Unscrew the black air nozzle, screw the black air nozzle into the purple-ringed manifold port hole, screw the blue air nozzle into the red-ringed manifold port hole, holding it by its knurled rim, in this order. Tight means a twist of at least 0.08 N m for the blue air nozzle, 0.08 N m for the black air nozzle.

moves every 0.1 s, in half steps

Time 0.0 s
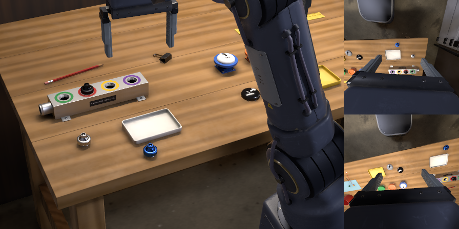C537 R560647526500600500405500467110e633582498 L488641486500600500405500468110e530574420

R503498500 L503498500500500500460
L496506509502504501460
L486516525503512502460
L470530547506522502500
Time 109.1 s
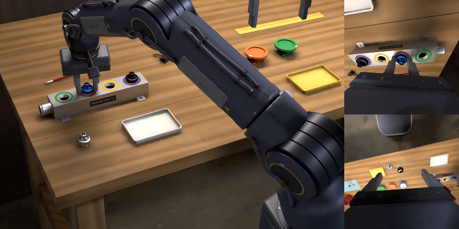C537 R560647526500600500405500467110e634582498 L452706543496597526401501484031e498617471

L504498498500580500500
L504498498502582501500
L505498496502582501500
L504498498500564500500
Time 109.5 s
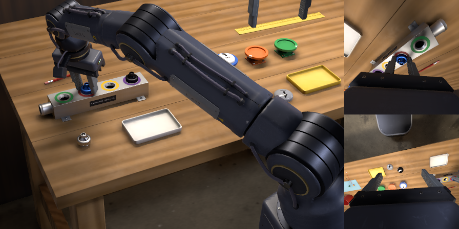C537 R560647526500600500405500467110e634582498 L452706543512597523410500543031e493626470

L504498498500546500500
L504498498502524501500
hold
hold
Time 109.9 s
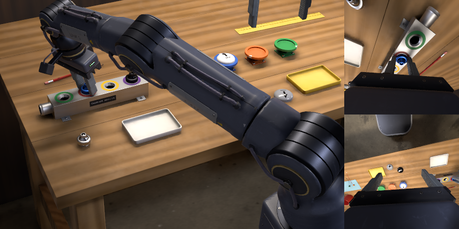C537 R560647526500600500406500467110e634582498 L452706543517596521422500562031e492631472

L502498497499500502510
L502498497499494502500
L502498497500476500500
L502498497500454500500
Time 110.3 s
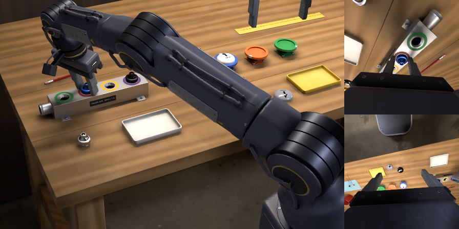C537 R560647526500600500405500467110e634582498 L452706542514597522415501552041e492630471

L501496498500426500500
L502496501499406502500
L502496501499398502500
L501496498500398500500
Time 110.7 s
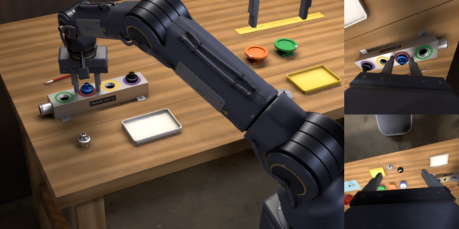C537 R560647526500600500405500467110e633582498 L452706543497597525401500486041e497618470

L500496497502396501500
L500498497502394501500
L501498498500394500500
L501498498500396500500
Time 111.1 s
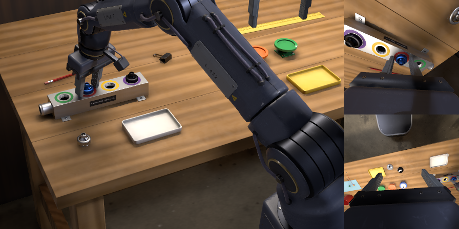C537 R560647526500600500405500467110e633582498 L452706542480597516441501420041e507613478

L501496498500394500500
L502496497500396500500
L502498497500398500500
L502498497500402500500
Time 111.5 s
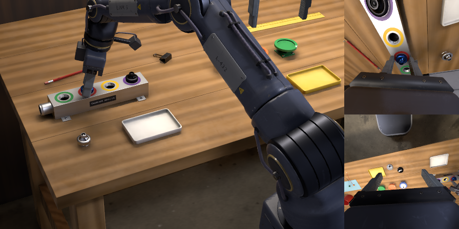C537 R560647526500600500405500467110e633582498 L451706542475597497514500401041e515619489

L502498497499418502500
L504498498499438502500
L504498498500462500500
L502498497500478500500
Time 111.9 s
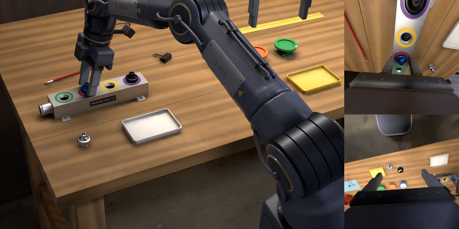C537 R560647526500600500405500467110e633582498 L452705542478597486553500415041e516628493

hold
hold
hold
L503498500500500500485
L501498498500504500500
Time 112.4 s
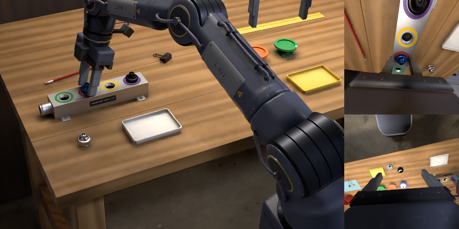C537 R560647526500600500405500467110e633582498 L452706542478597486555500416041e515629493

L501498498500518500500
L503496500502536501500
L503496500502558501500
L501496498500574500500
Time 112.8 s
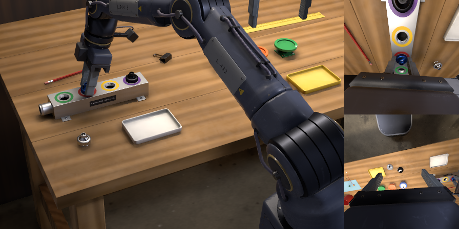C537 R560647526500600500405500467110e633582498 L452706542475597493530500405031e516623491

L501496498500580500500
L503496500500582500493
L503496500500582500500
L503496500500582500504
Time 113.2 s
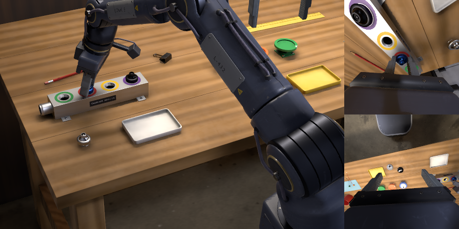C537 R560647526500600500406500467110e633582498 L452706542475597509469501405031e513614484

L503496500500582500500
L503496500500580500500
L503496500500582500500
L503496500500584500500
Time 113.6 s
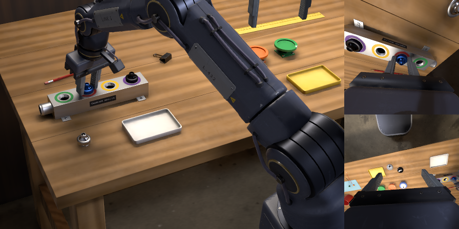C537 R560647526500600500405500467110e633582498 L452706543485597521420501440031e504613475

L503496500500584500500
L503496500500582500500
L503496500502582501500
L503496500502582501500
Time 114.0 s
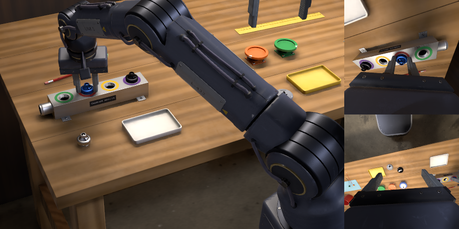C537 R560647526500600500405500467110e633582498 L452706543501597526400501499031e496619470

L503496500502582501500
L503496500502580501500
L503496500502566501500
L503496500500546500500
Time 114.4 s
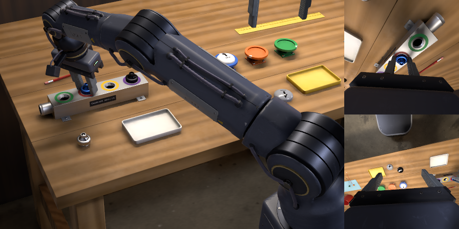C537 R560647526500600500405500467110e634582498 L452706543515597522416501554031e493629471

L503496500500524500500
hold
hold
L501496498500498503510
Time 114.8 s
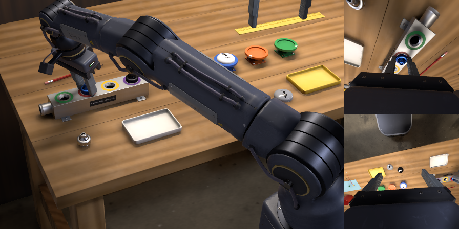C537 R560647526500600500406500467110e633582498 L452706543517597520422501562031e492632473

L501496498500494503500
L501496498500476500500
L503496500500452500500
L503498500500424500500
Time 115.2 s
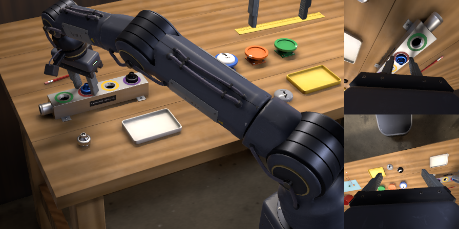C537 R560647526500600500405500467110e633582498 L452706543512597523411500546041e493627471

L504498498500406500500
L502498497500396500500
L501496498500392500500
L501496498500390500500
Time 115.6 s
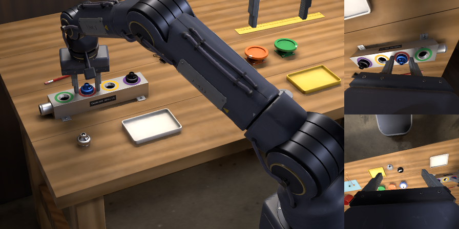C537 R560647526500600500405500467110e633582498 L452706543493597525404501473041e499616471

L500496497500392500500
L500498497500392500500
L502498497500392500500
L502496497500394500500
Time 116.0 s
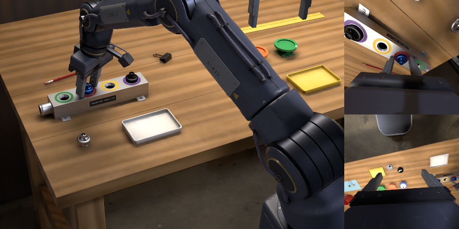C537 R560647526500600500406500467110e633582498 L452706542478597513453501412041e510613481

L501496498499392502500
L501498498499392502500
L504498498500394500500
L505498496500412500500
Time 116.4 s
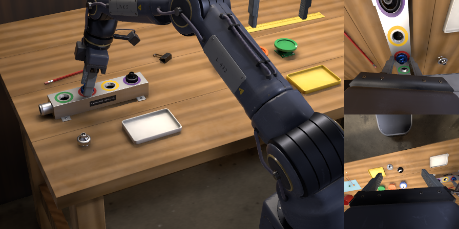C537 R560647526500600500405500467110e633582498 L451705542476597492531500405041e516623491

L502498497500438500500
L502498497502462501500
L502498497502478501500
L504498498500490500500
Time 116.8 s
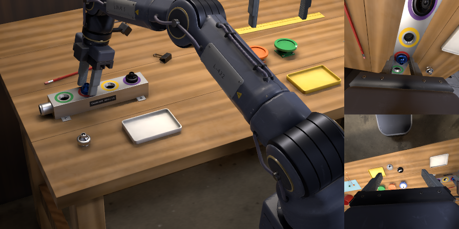C537 R560647526500600500405500467110e633582498 L452705542479597485561501420041e515631493

hold
hold
hold
L501498498500500500485
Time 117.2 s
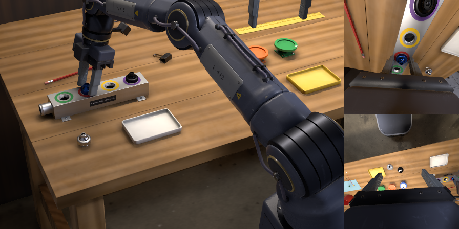C537 R560647526500600500405500467110e633582498 L452706542480597484562500421041e514631494

L501498498500504500500
L501498498500518500500
L503496500500534500500
L503496500502554501500
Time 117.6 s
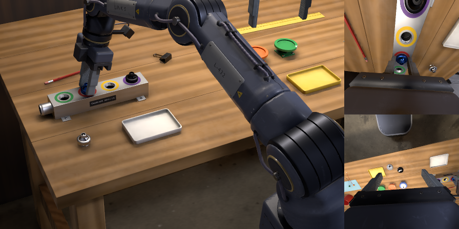C537 R560647526500600500405500467110e633582498 L451706542477597488546500411031e515629493

L503496500502570501500
L503496500500576500500
L503496500500578500492
L503496500500578500500
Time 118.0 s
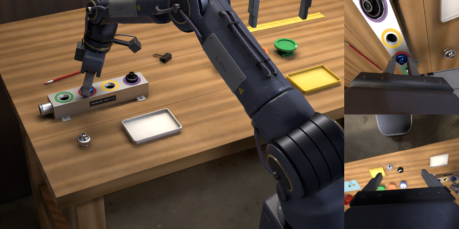C537 R560647526500600500405500467110e633582498 L451706542474597503490501400031e515618488

L503496500500578500500
L503496500500580500500
L504496498500578500500
L504496498500576500500
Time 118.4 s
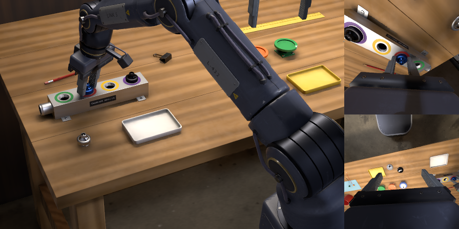C537 R560647526500600500405500467110e633582498 L451706543481597517436501423031e509613480

L504496498500578500500
L504496498500578500500
L504496498500578500500
L504496498500580500500
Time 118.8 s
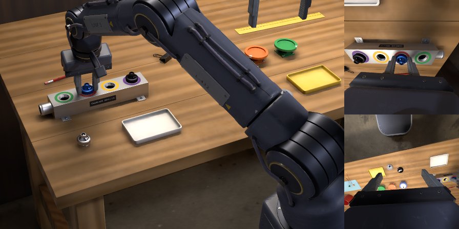C537 R560647526500600500405500467110e633582498 L452706543492597525407501465031e500615472

L504496498499576502500
L503496500499562502500
L503498500500548500500
L502498497502536501500
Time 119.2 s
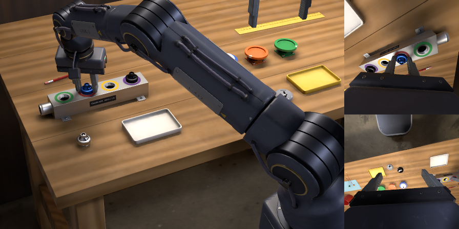C537 R560647526500600500405500467110e634582498 L452706543504597526401501513031e495621470

L502498497502526501500
L502498497500514500500
hold
hold
L501498498499502502527
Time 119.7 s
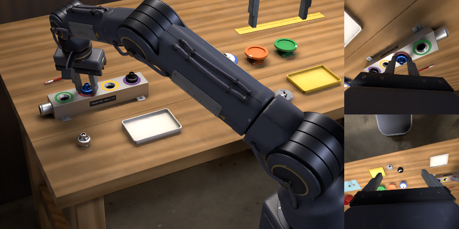C537 R560647526500600500405500467110e633582498 L452706543506596526402501522031e494622469

hold
hold
hold
hold
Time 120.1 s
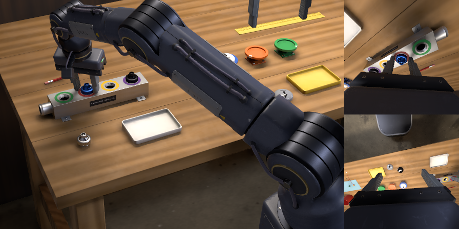C537 R560647526500600500405500467110e633582498 L452706543506597525402500522045e494622470

L504498498500500500500
hold
L503496500
L501494498
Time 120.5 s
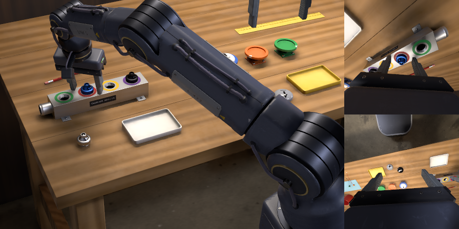C537 R560647526500600500405500467110e633582498 L452706543506597525402500522058e494622470

L504482498
L506466495
L516446485
L526436472
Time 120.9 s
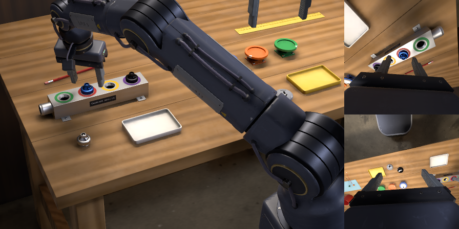C537 R560647526500600500405500467110e633582498 L454698541506597525402500522058e495617467

L537436460
L544450455
L538470463
L525484476
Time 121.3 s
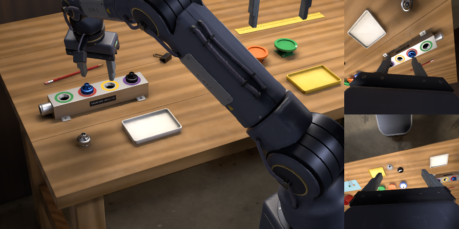C537 R560647526500600500405500467110e633582498 L461689533506597525402500522058e500603458

L512492487
hold
hold
hold
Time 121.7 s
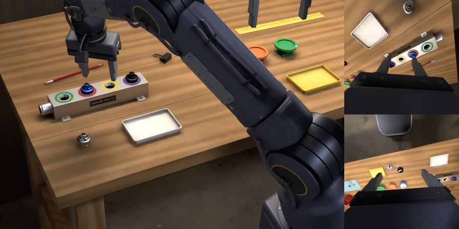C537 R560647526500600500405500467110e633582498 L462688532506597525402500522058e500602457

hold
hold
hold
hold
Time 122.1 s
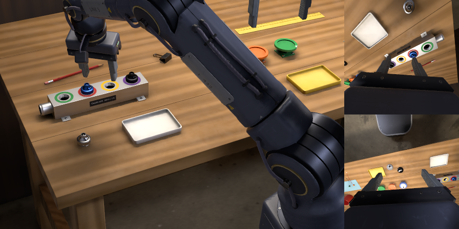C537 R560647526500600500405500467110e633582498 L462688532506597525402500522058e500602457

hold
hold
hold
hold
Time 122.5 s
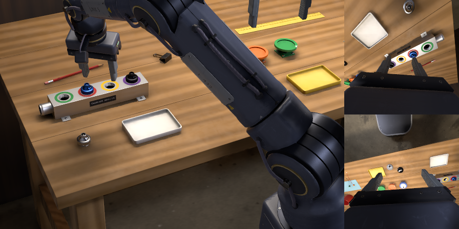C537 R560647526500600500405500467110e633582498 L462688532506597525402500522058e500602457

done
